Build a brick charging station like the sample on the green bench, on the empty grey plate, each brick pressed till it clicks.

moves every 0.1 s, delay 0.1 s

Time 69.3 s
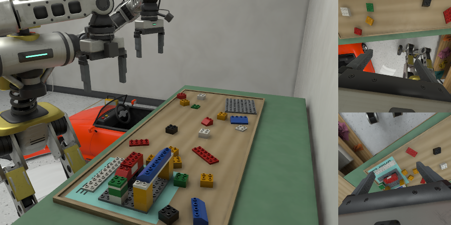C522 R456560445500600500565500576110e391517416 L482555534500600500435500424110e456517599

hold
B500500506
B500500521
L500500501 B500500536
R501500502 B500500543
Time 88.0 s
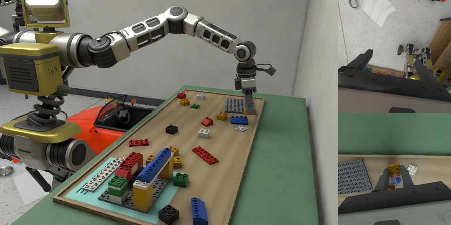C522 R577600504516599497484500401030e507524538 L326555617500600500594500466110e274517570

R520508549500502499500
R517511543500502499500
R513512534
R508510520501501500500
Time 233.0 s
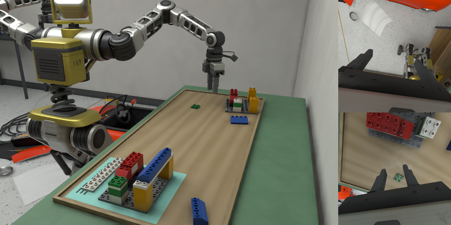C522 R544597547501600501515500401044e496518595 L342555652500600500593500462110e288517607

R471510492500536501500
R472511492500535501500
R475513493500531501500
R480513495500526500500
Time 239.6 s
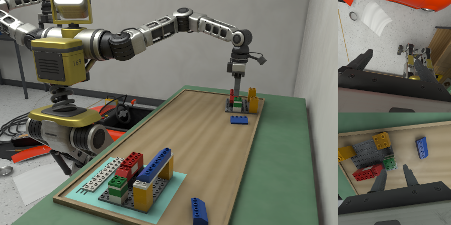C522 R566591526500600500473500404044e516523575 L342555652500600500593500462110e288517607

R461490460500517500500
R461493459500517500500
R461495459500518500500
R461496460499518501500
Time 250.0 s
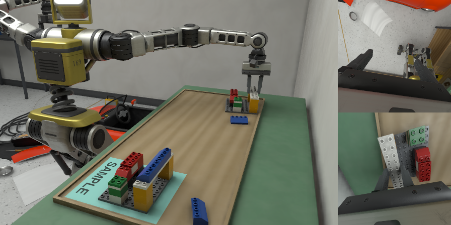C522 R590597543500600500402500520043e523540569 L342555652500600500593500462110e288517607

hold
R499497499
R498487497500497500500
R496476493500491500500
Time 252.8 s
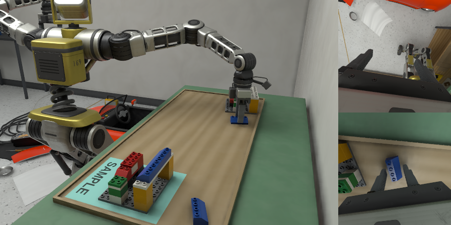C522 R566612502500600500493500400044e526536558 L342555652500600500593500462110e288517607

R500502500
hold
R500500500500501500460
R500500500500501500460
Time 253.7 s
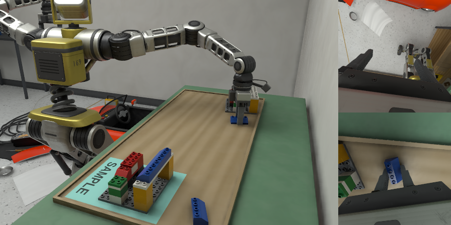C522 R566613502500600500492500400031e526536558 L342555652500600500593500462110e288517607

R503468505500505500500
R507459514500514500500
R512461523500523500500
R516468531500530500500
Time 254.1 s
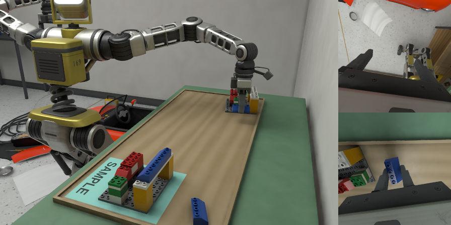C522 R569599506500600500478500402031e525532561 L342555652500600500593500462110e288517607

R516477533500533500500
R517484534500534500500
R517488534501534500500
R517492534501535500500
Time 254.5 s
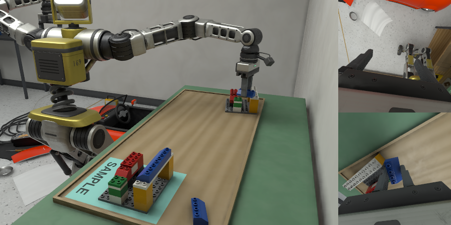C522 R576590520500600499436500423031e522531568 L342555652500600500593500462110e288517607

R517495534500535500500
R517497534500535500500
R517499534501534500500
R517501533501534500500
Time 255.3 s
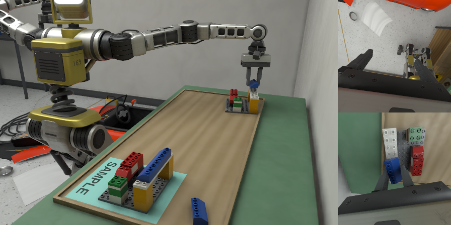C522 R590590549499600500401499513031e522537571 L342555652500600500593500462110e288517607

R504506507501508500500
R502504502
R501502500500501500500
R500501500
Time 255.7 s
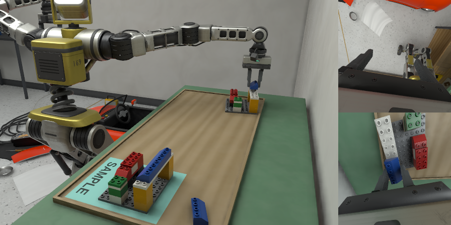C522 R592592551499600501402499520031e522538570 L342555652500600500593500462110e288517607

hold
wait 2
R500502500
R500505501
R500506501
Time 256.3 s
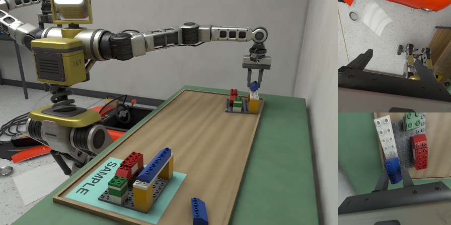C522 R591592551499600501402499520031e522538570 L342555652500600500593500462110e288517607

R500506500
R500510500
R500517500
R500518500
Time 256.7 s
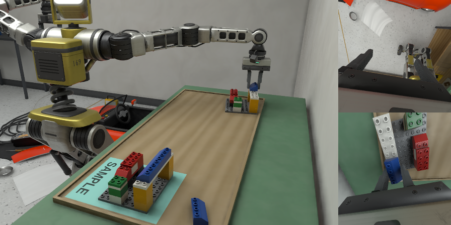C522 R591595551500600500402500520031e522540570 L342555652500600500593500462110e288517607

R500515500
R500509500
R500504500
R500502500
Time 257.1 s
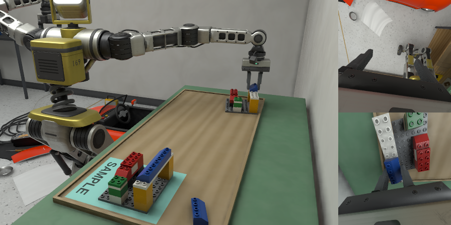C522 R591595551500600500402500520031e522540571 L342555652500600500593500462110e288517607

hold
hold
R500502500500501500513
hold
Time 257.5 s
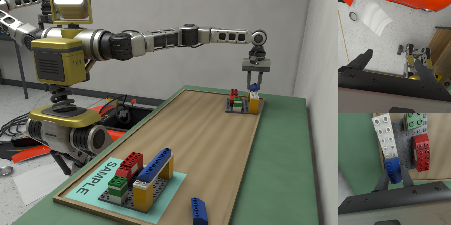C522 R591595551500600500402500520031e522540571 L342555652500600500593500462110e288517607

hold
hold
hold
hold
hold
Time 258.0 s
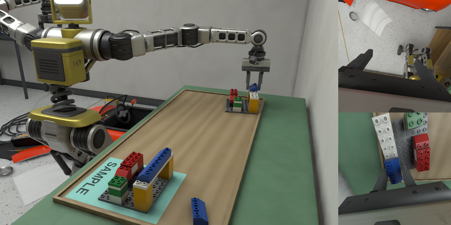C522 R591595551500600500402500521044e522540571 L342555652500600500593500462110e288517607

hold
R500497500
R499483499
R497469494
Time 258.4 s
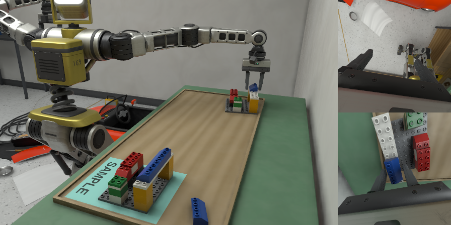C522 R591594551500600500402500521044e522540571 L342555652500600500593500462110e288517607

R490467478498499501500
R483474462497498501500
R479482452496498501500
R477487450496498501500
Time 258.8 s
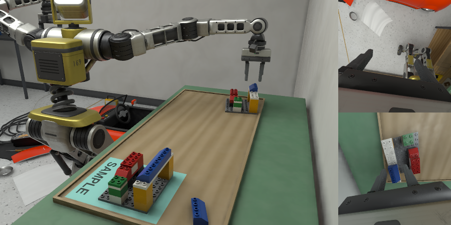C522 R585581537499600497402500519044e521532570 L342555652500600500593500462110e288517607

R476491449495499501500
R477492449495499501500
R477493448495498501500
R477494448495498501500
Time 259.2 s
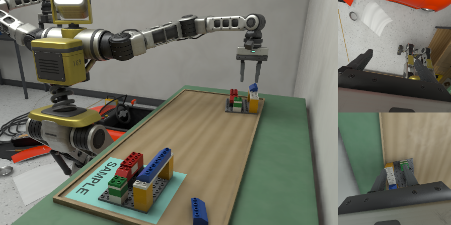C522 R576578518498600491401500517044e521531569 L342555652500600500593500462110e288517607

R476495449495499501500
R477495449495499501500
R477496448495498501500
R476496448496498501500
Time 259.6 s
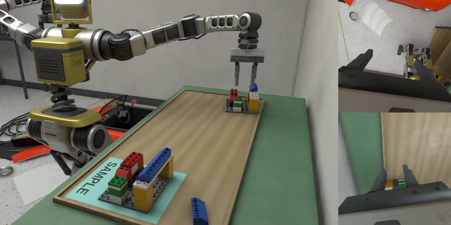C522 R566576496497599484401500515044e523530563 L342555652500600500593500462110e288517607

R476496448495499500500
R477497448495499500500
R478498448495498500500e507506470
R477498448495498501500
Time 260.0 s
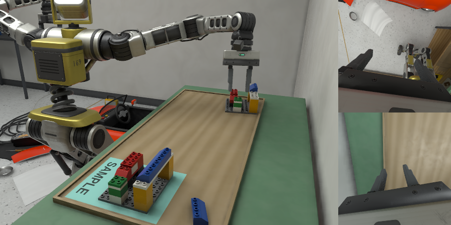C522 R556574474497597478401500513044e526529552 L342555652500600500593500462110e288517607

R477498448495499501500
R477499449495499500500
R477500449495498500500
R477500448495498500500
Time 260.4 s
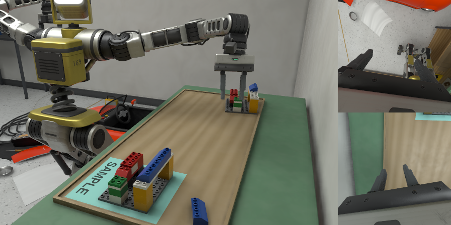C522 R545573450497595470400500510044e528533535 L342555652500600500593500462110e288517607

R477500448496498500500
R476501448495498500500
R477502449495499500500
R477502449495499500500
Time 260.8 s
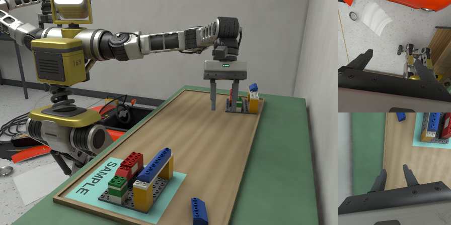C522 R536574430497594465400500508044e526538521 L342555652500600500593500462110e288517607

R477504448495498500500
R477505448495498500500
R477506448495498500500
R477509450495499500500
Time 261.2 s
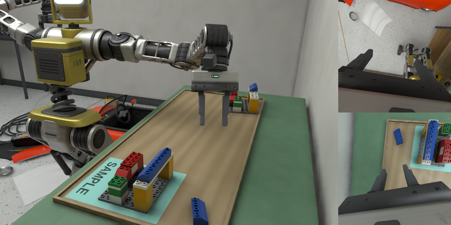C522 R525576406498591458400500505044e514551496 L342555652500600500593500462110e288517607

R481514458496499500500
R487516468497499499500
R494511482
R498504494
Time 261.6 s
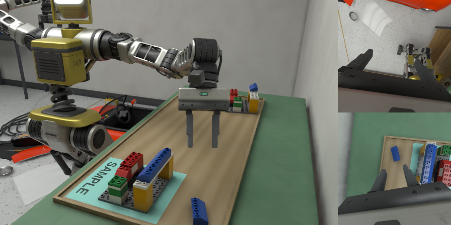C522 R518581392498589455400500504044e505553486 L342555652500600500593500462110e288517607

hold
R501500501499500500500
hold
R500500500
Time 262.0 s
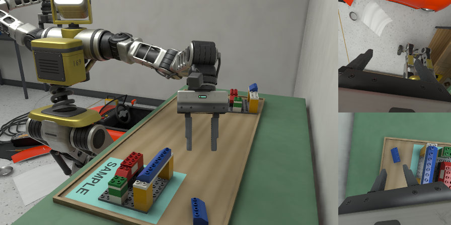C522 R518582392499589454400500504044e505553485 L342555652500600500593500462110e288517607

hold
hold
R500500499
hold
hold
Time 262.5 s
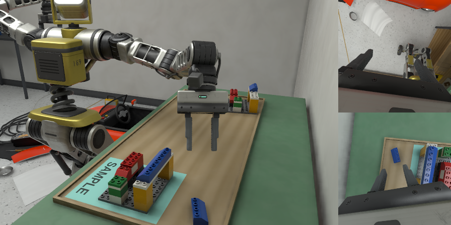C522 R518582392498589454400500504044e504553485 L342555652500600500593500462110e288517607

hold
B495500501
B483500504
B467500509
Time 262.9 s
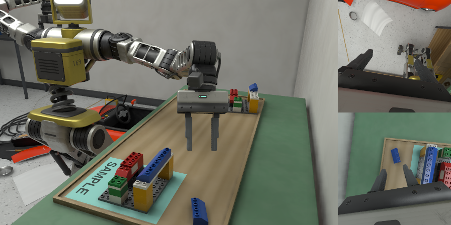C522 R518581390499589454400500503044e504553483 L341555650500600499593500463110e287517604

B455499512
B452499513
B458500511
B472500507
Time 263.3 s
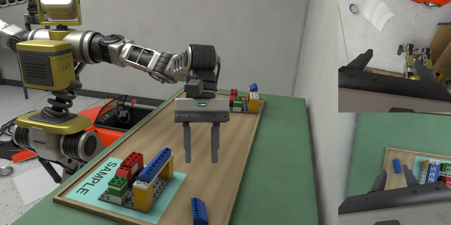C522 R517582378500589454400500500044e500553472 L331555631500600500594500466110e280517587

hold
hold
hold
hold
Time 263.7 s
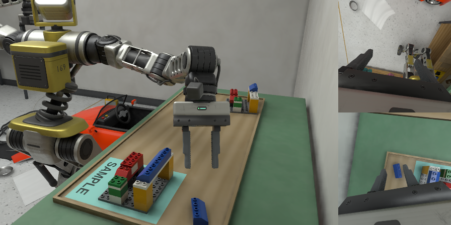C522 R516582375500589454400500499044e499553467 L329555627500600500594500466110e277517579

hold
hold
R500512501
R500525501
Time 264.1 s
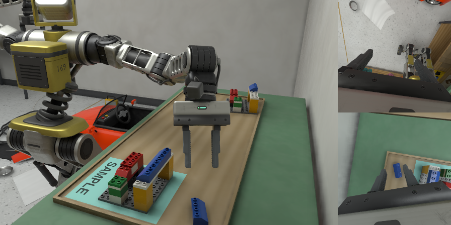C522 R516582375500589454400500499044e499553467 L329555627500600500594500466110e277517579

R501535501
R501538500
R501535501
R501529501
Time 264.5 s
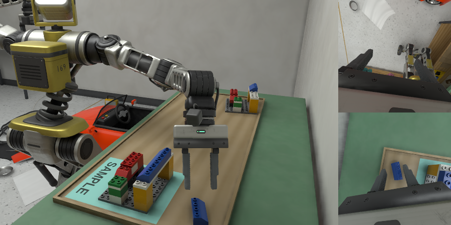C522 R516597375501589454400500499044e500558470 L329555627500600500594500466110e277517579

R501518500
R500509500
hold
hold
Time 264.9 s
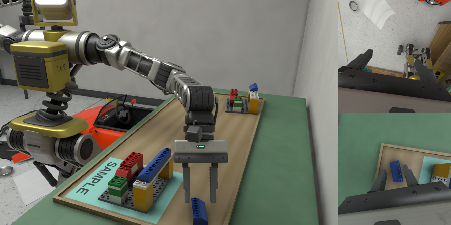C522 R516604375500589454400500499044e501560471 L329555627500600500594500466110e277517579

hold
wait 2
R500500501
hold
hold
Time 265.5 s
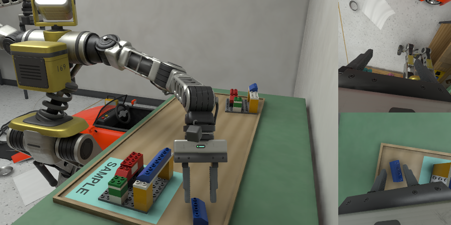C522 R517604375500589454400500499044e501560471 L329555627500600500594500466110e277517579

hold
R500510500
R500520499
R500521499
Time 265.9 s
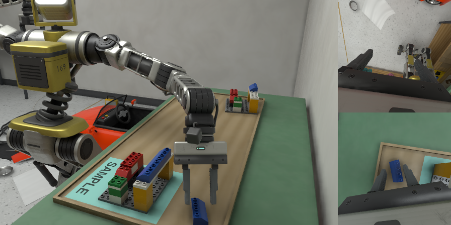C522 R517606375501589454400500499044e501561471 L329555627500600500594500466110e277517579

R500513500
R500506501
R500503500
hold
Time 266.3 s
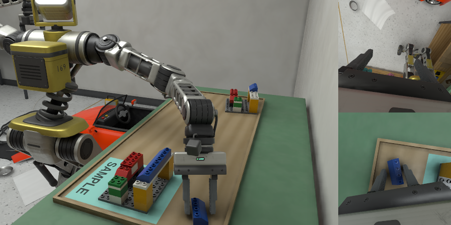C522 R517611375500589454400500499044e500563471 L329555627500600500594500466110e277517579

hold
hold
R500499500500500500460
R500500500500500500460
R500500500500500500460
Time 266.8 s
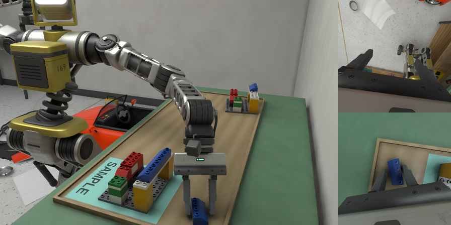C522 R517611375500589454400500499031e500563471 L329555627500600500594500466110e277517579

R500500500500500500490
R500500500500500500490
R500500500500500500490
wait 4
R504487508500496500500
R510474519500490500500
R519471533500482500500
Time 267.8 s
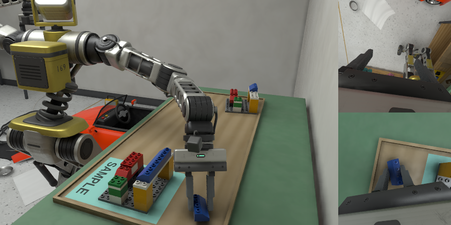C522 R519606379504589454400500492031e505560475 L329555627500600500594500466110e277517579

R523478543500477501500
R525483550500474501500
R525486552500473500500
R525488553500472500500
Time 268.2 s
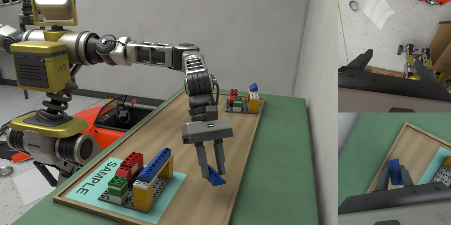C522 R528599396518588457407500462031e514548489 L329555627500600500594500466110e277517579

R526489553501472501500e503452533
R526490554501471501500e499458531
R526490554500471500500e496464528
R526491554500472500500
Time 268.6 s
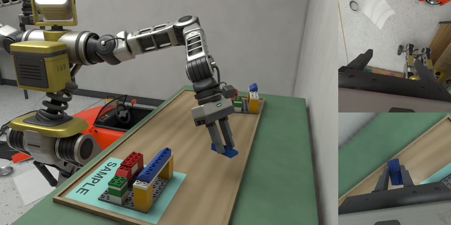C522 R539594418533589468431500428031e517528504 L329555627500600500594500466110e277517579

R526492554501472501500
R525493554501471501500
R525493554500471500500
R524493555500472500500
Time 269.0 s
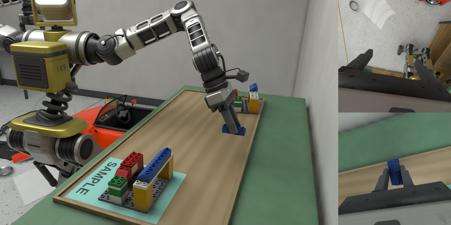C522 R551590444544589486471500404031e513515517 L329555627500600500594500466110e277517579

R524493555501472500500
R524494555501472500500
R524495555501472500500
R523495555500472500500
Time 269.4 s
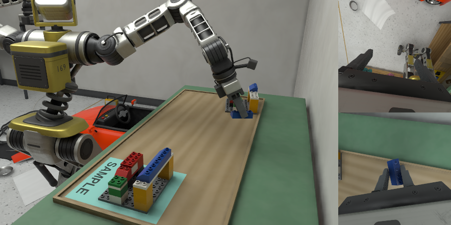C522 R561588468546589505512500401031e510510525 L329555627500600500594500466110e277517579

R523496555500471500500
R523496554500471500500
R522497554501472500500
R522497555501472500500
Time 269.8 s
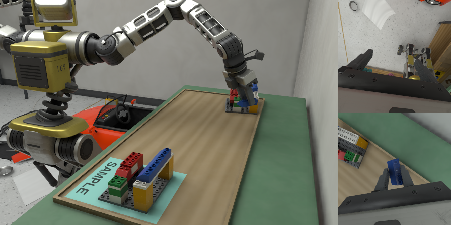C522 R571586491539589524552500414031e509508530 L329555627500600500594500466110e277517579

R521498555501472500500
R521499554500472500500
R521501553500472500500
R521503553500472500500
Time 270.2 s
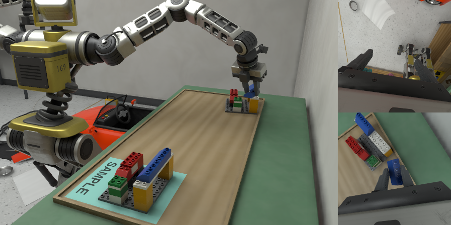C522 R579586511528589536579500438031e510510532 L329555627500600500594500466110e277517579

R520505552501473500500
R518508546501476500500
R514511536501480500500
R509510521500488500500
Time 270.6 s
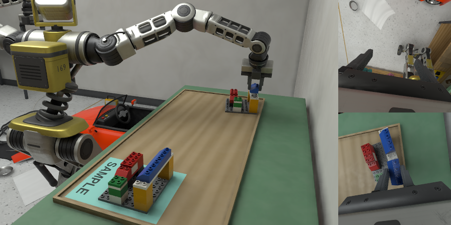C522 R587589532512589544596501472031e514519531 L329555627500600500594500466110e277517579

R504506509500495499500
R501503502
R500502500
hold
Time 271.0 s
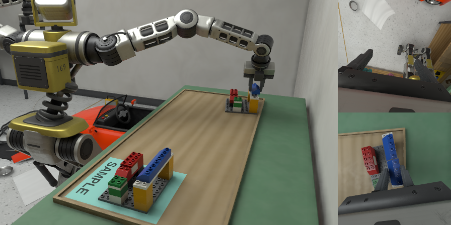C522 R589591536509589545598500480031e517525530 L329555627500600500594500466110e277517579

hold
R500500500
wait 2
R499501502
R498503504
hold
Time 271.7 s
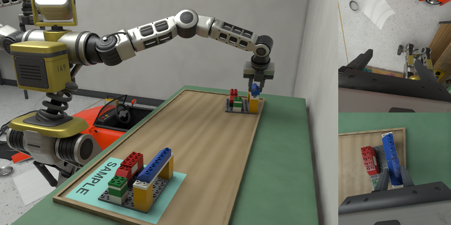C522 R589592536509589545598500480031e517525530 L329555627500600500594500466110e277517579

R499502501
R500503500
R500505500
R500510501
